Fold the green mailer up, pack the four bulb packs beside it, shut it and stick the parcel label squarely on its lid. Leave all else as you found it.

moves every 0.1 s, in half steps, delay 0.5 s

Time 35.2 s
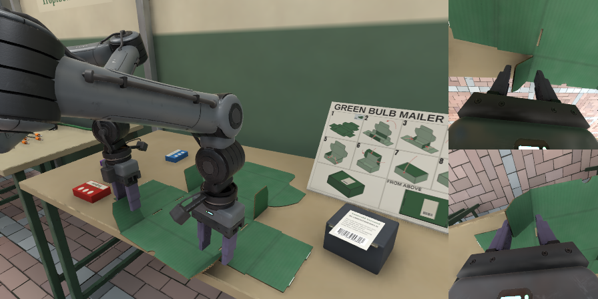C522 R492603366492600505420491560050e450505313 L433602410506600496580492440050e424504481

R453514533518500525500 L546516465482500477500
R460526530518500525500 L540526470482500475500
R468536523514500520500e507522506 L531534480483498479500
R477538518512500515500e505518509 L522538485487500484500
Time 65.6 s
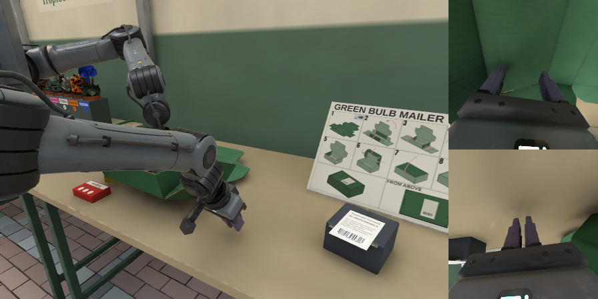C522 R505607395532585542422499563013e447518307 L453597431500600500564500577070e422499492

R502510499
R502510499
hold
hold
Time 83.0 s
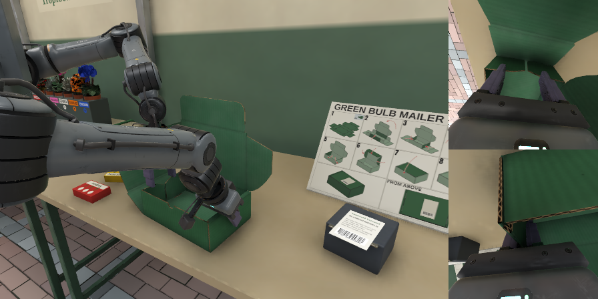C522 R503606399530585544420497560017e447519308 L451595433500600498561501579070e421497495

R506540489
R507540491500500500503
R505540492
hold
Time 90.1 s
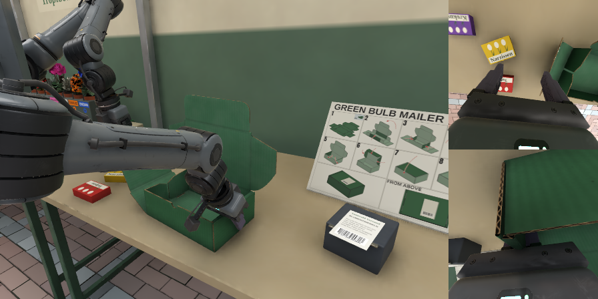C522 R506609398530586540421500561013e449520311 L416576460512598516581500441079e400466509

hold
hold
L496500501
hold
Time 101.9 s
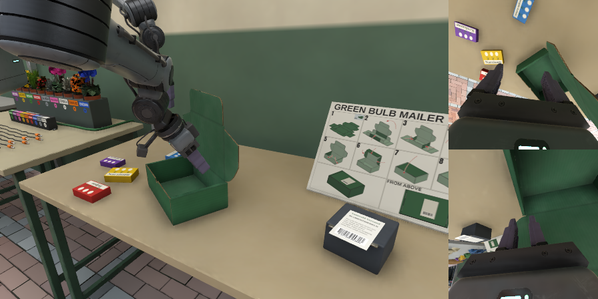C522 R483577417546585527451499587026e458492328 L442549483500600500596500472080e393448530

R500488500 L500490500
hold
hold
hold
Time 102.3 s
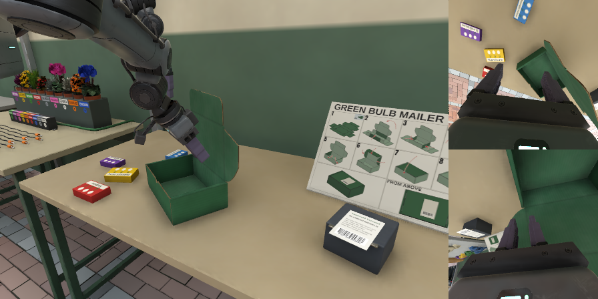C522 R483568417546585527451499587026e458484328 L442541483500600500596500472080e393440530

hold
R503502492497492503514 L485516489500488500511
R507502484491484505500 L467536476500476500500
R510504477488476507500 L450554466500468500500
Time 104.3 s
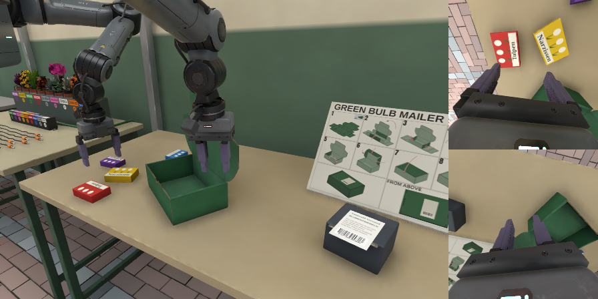C522 R494569395504600507401503516040e459469331 L398589453500600500568500573091e415481514

L500498500500500500500
L500500500
hold
hold
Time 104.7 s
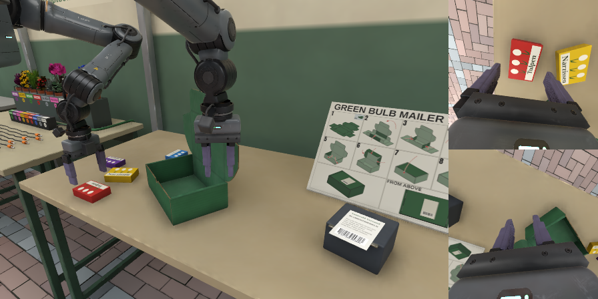C522 R495570392500600500400500501040e461468336 L389598447500600500552500585091e413498510

L503500501
hold
hold
hold
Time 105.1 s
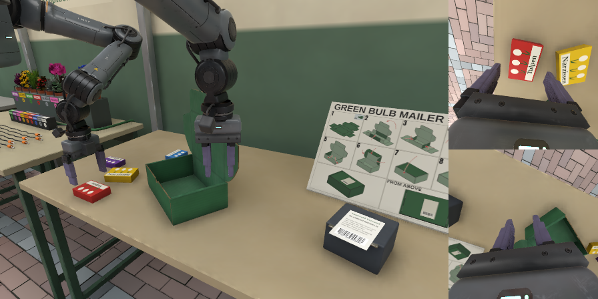C522 R495570392500600500400500501040e461468336 L389598447500600500552500586091e413498510

L500518500e485524510
L499540503e470546518
L495552504e471548513
L495554504e479536506
L497544503
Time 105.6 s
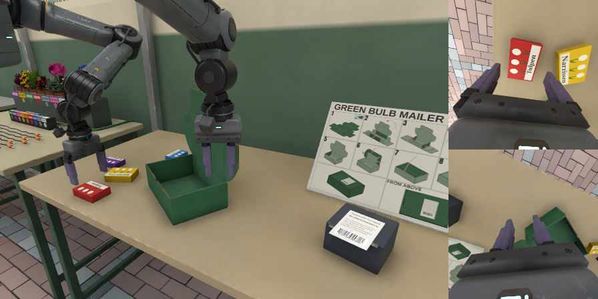C522 R495570392500600500400500501040e461468336 L389598447500600500552500586091e413498511

L499532503
L499518503
hold
hold
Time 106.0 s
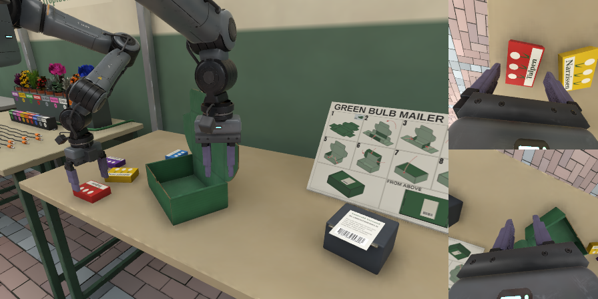C522 R495570392500600500400500501040e461468336 L389606448500600500552500586091e408506513

L502498499500500500476
hold
L500500500
hold
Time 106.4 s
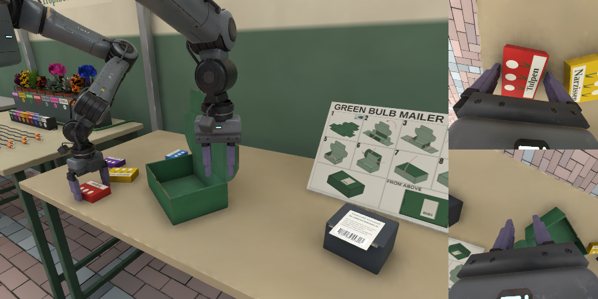C522 R495570392500600500400500501040e461468336 L388613448500600500552500586091e405510513

hold
hold
L500496500
L500478500
L500456500
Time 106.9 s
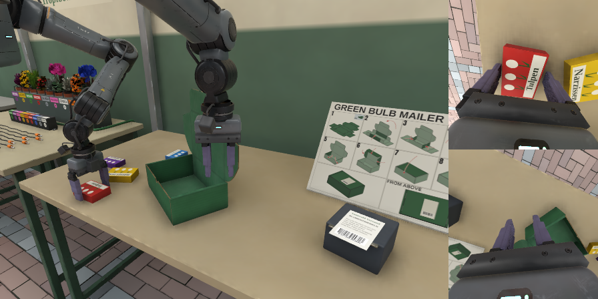C522 R495570392500600500400500501040e461468336 L389613448500600500552500586080e405510513

L500432500e520462501
L500416500e527450498
L502412499e526446496
L500422500e522452496
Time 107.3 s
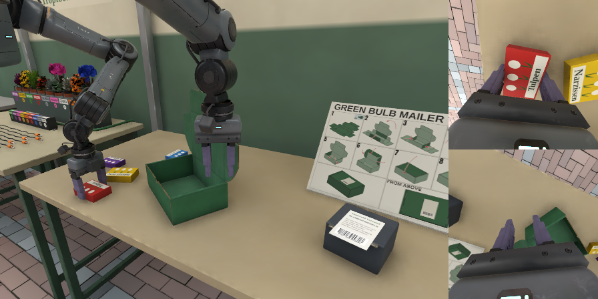C522 R495570392500600500400500501040e461468336 L388613448500600500552500586069e405509513

L500452500
hold
hold
hold
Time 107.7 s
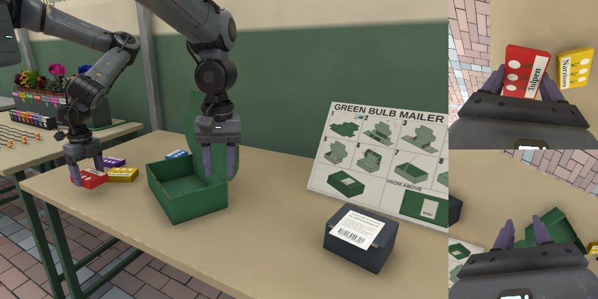C522 R495570392500600500400500501040e461468336 L388599448500600500552500586069e409502514

L500500500
hold
hold
L499500498
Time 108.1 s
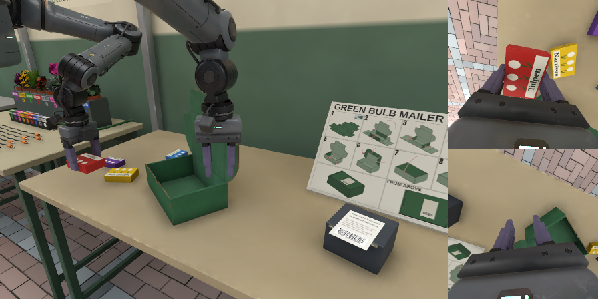C522 R495570392500600500400500501040e461468336 L388588448500600500552500586069e412495513

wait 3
L530488495500506500500e509474496
L563478486500512500500e523442487
L592476482500516500500e522438485
R502500499 L605482478500518500500e516456485
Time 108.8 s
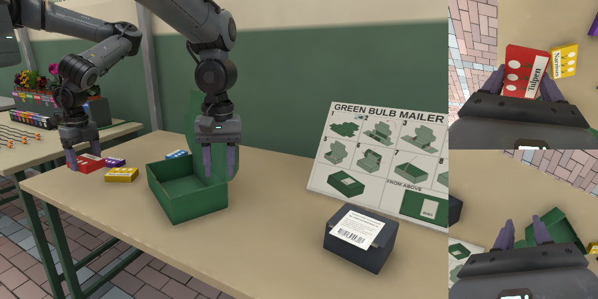C522 R495570392500600500400500501040e461468336 L388588448500600500552500586069e412495513

L611490476500520500500e513472484
L614498477500520500500e514480475
L614500477500520500500e516482468
L613500476500520500500e516486464
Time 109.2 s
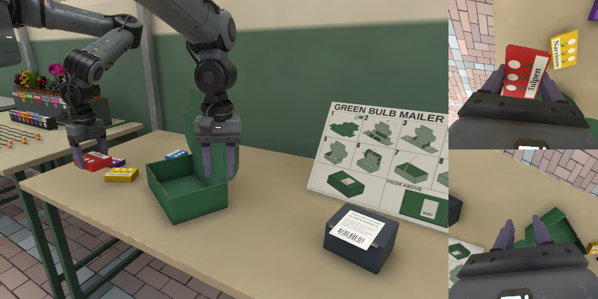C522 R495570392500600500400500501040e461468336 L398585446500600500557500582069e415489511

L615498475499520498500e515498460
L614498477499520498500
L612500478500520500500
L615502477499520498500
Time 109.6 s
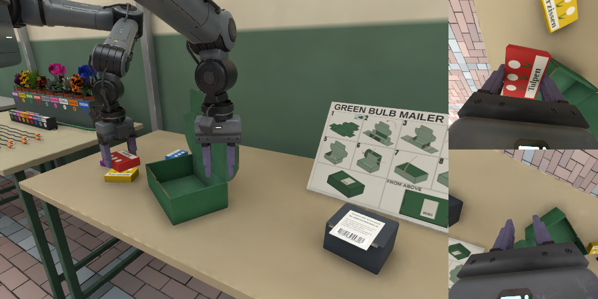C522 R495570392500600500400500501040e461468336 L422584441500600500569500573069e418482507

L613508476499520498500
L603520479502518499500
L570556486501510497500
L532592494e491560437
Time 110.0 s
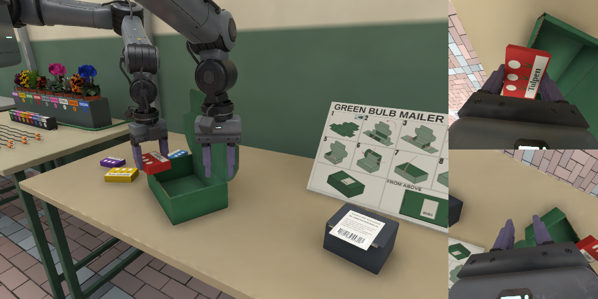C522 R495570392500600500400500501040e461468336 L447584436500600500579500561069e422481497

L507604502
L500592500
L500570500
L500548500500500500514e480548469
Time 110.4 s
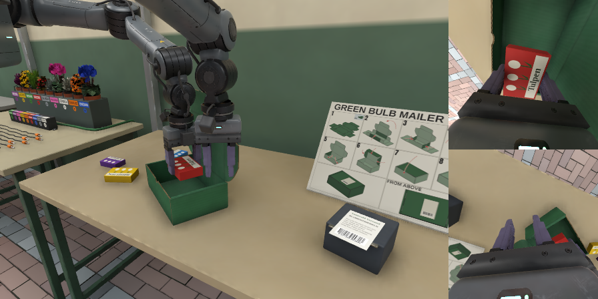C522 R495570392500600499400500501040e461468336 L471587431500600500587500550069e424482479

L499524503e487530484
hold
hold
L500496500
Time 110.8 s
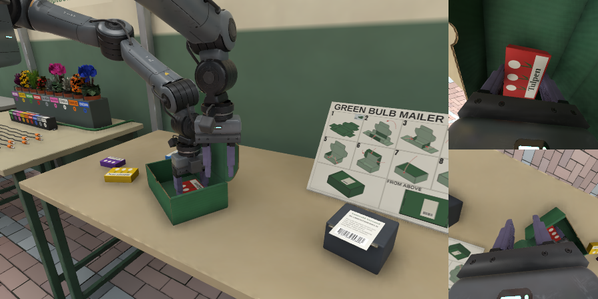C522 R495570392500600500400500501040e461468336 L473607430500600500587500549069e421496466

L500470500
L500438500
L503406503
L495390504500498500500
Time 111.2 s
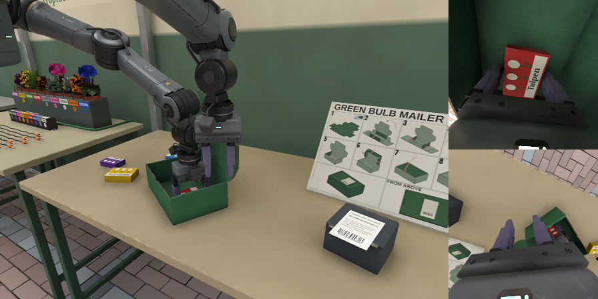C522 R495570392500600500400500501040e461468336 L473612430500600500587500549083e418503462

L466404522500490500500e514436587
L431430544501478502509
L406464562501468502500
L396490568499460503500
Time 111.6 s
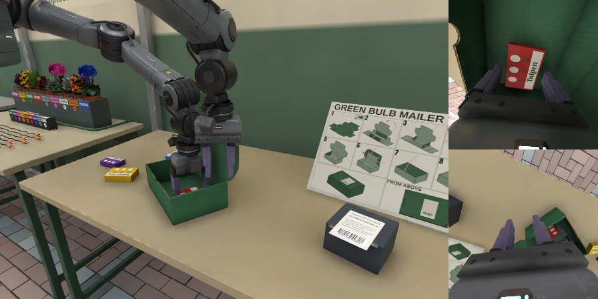C522 R495570392500600500400500501040e461468336 L473602430500600500587500549083e421498467

L390502571499458503500e459512615
L388504571501458502500e456502603
L388504571501458502500e457484589
L390504571501458502500e452486585
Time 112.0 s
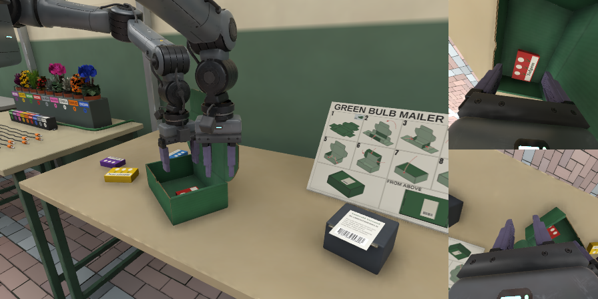C522 R495570392500600500400500501040e461468336 L463583437501600500581499559083e423485487

L392506570501458502500
L391514568499458503500
L404538561498460501500
L420560553500464500500
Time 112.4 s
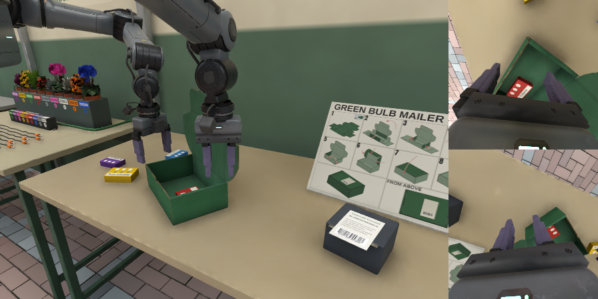C522 R495570392500600500400500501040e461468336 L439583452501600500559499581092e415486512

L440562538501470502500
L459552527501476502500
L480530514500488500500
L495510504
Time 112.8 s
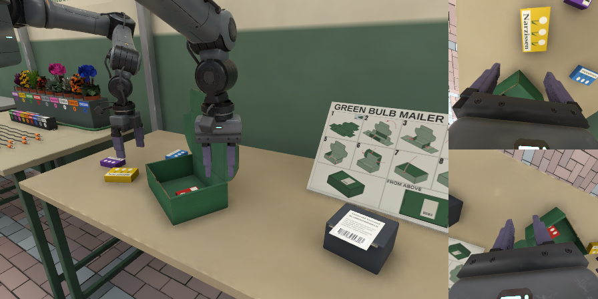C522 R495570392500600500400500501040e461468336 L416585468501600500530500595092e402486531

L500500500500500500500
hold
L500500500
L501504502
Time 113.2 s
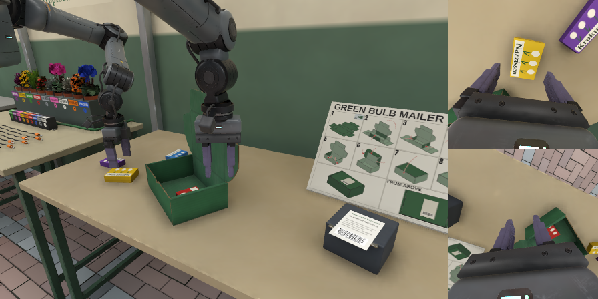C522 R495570392500600500400500501040e461468336 L404598475500600500509500600092e390494539

L499520503
L496538501
L496550501
L494552502
L497544503
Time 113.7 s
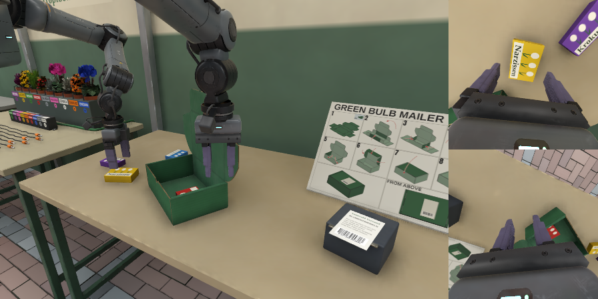C522 R495570392500600500400500501040e461468336 L404598476500600500509500600092e389495540

L498534501500502500500
L498518501
hold
hold
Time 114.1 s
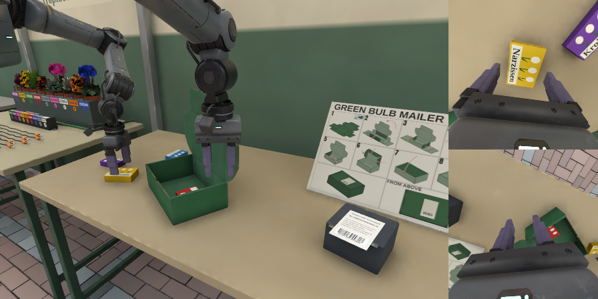C522 R495570392500600500400500501040e461468336 L403606476500600500509500600092e388499539

L500500500500500500475
L502500499
hold
hold
